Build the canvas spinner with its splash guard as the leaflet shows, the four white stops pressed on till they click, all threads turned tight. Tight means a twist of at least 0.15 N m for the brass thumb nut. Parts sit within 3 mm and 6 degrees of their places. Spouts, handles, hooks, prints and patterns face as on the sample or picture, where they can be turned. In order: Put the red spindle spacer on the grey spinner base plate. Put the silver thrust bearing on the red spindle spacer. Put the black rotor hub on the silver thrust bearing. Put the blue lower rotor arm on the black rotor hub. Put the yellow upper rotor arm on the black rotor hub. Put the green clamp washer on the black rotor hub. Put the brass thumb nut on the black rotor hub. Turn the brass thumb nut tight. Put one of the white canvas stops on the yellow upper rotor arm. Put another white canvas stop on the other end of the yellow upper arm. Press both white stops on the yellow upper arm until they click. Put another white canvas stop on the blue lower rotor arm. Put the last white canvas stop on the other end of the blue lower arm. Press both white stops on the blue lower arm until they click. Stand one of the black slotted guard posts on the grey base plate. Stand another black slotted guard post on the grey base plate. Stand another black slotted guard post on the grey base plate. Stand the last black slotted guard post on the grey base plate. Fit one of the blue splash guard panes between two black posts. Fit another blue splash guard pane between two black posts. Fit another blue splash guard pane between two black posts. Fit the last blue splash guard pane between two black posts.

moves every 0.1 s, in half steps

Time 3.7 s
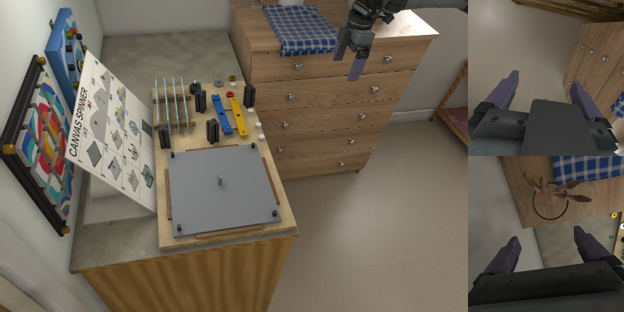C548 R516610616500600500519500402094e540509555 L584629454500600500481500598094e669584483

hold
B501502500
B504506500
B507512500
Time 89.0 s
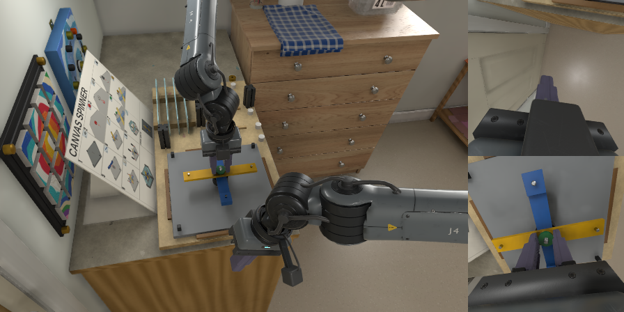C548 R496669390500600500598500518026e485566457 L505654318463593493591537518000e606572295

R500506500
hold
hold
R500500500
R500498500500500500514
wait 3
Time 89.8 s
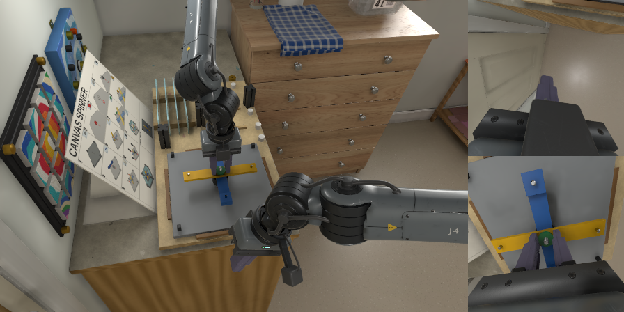C548 R496669390500600500598500518026e485566457 L505654318463593493591537518000e606572295

hold
hold
hold
hold
R500488500 L498504511507502500510
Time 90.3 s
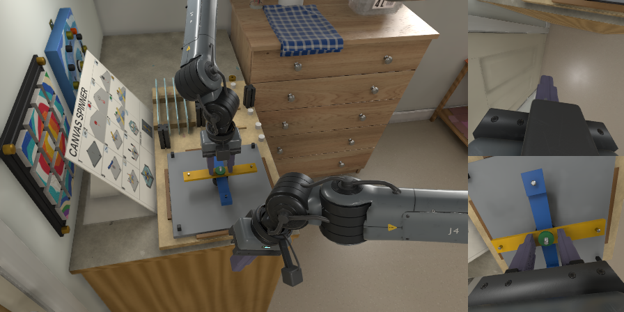C548 R496669390500600500598500518040e485566457 L505654318463593493591537518000e606572295

R500474503 L497508527515502497500
R499458513 L496512542523504494500
R501452529 L495514552530506494516
R502464552500498500500 L496516557534506493500
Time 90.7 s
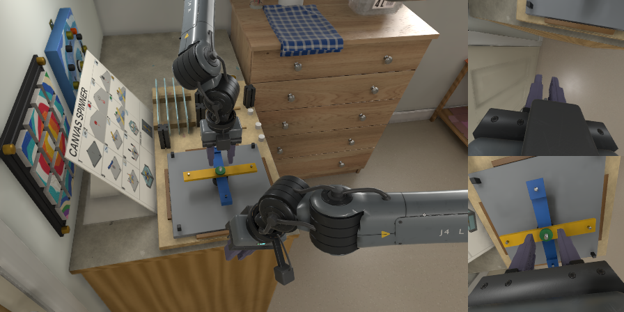C548 R496661393500600500598500518040e483564461 L504656326466594509593531520016e605576303

R506484574e495478569 L498516556533506491506
R507496593502496499500 L497516558533506491500
R507500600500496500500 L497514558533506491506e461524525
R508502605500496500500 L498514556533506491500
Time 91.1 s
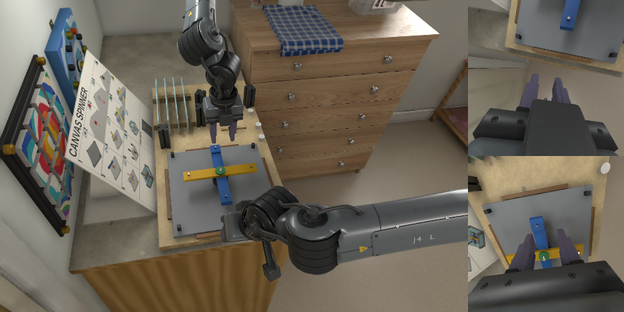C548 R497658412500600500598500521040e484558480 L504660338473590534595520523028e598582310

R509504606500496500500 L496514557534506493507
R507504603500496500500 L496512554533506494500
R508502605500496500503 L498512556531508493506
R508502605500496500500e534450583 L496512554533508491500
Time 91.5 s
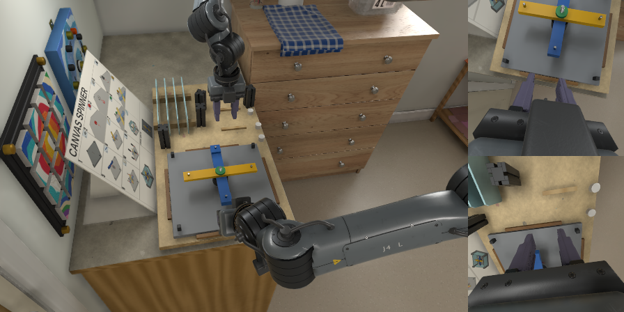C548 R499659435500600501597500524040e491550501 L503663351480580557597509522041e588586312

R506502606500496500500 L495510552531506493503
R505502604500496500500 L497508541525504494500
R509504606499496498500 L499506530518504495500
R508504605499496498500 L500502514510502498500
